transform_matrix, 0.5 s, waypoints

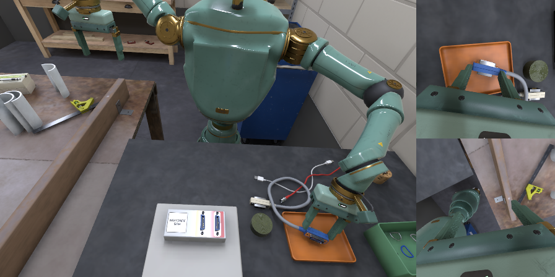R 299 -394 308, 0 0 -100, 0 -100 0, 110. L 604 337 45, 39 -14 -91, -16 -98 9, 59. Base. Camera 867 52 595, -69 -10 -72, -20 98 5
right matrix: 1.000 0.000 0.003 0.299 0.000 -1.000 -0.002 -0.394 0.003 0.002 -1.000 0.308; gripper: 0.110
left matrix: 0.906 -0.157 0.394 0.604 -0.109 -0.984 -0.141 0.337 0.410 0.085 -0.908 0.045; gripper: 0.059
base: 0.000 0.000 0.000

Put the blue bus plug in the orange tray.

right matrix: 1.000 -0.001 0.003 0.299 -0.001 -1.000 -0.002 -0.394 0.003 0.002 -1.000 0.308
left matrix: 0.908 -0.152 0.391 0.604 -0.106 -0.985 -0.136 0.337 0.406 0.082 -0.910 0.032; gripper: 0.049
base: 0.000 0.000 -0.001
